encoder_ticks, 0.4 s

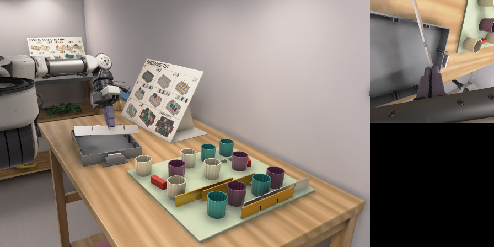R joints -93 101 96 79 47 99 -2, 580 360 103, -7 -54 -84, 29 -82 50, 2. Torso joints 577. Base. Camera 218 -647 467, 53 79 -32, 84 -55 3
988,3200,3137,2950,2584,3172,2022,2,577,0,0,2048

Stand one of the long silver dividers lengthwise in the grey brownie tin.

990,3267,3180,2977,2601,3103,1862,0,576,0,0,2048
